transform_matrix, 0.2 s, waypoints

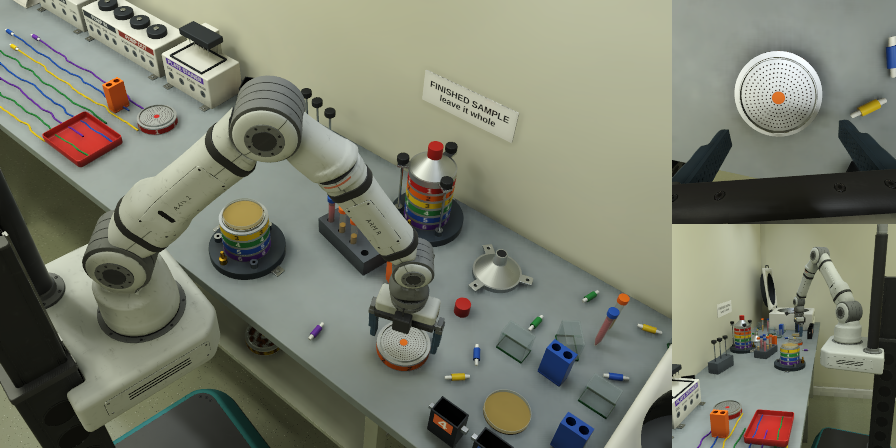R 436 -330 79, 1 0 -100, 52 -85 1, 110. Base. Camera -146 -852 1203, 43 54 -72, 79 -62 0
matrix: 0.854 0.520 0.007 0.436 0.520 -0.854 -0.003 -0.330 0.004 0.006 -1.000 0.079; gripper: 0.110
base: 0.000 0.000 0.000

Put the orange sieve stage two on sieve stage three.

matrix: 0.855 0.518 0.007 0.437 0.519 -0.855 -0.005 -0.324 0.003 0.008 -1.000 0.048
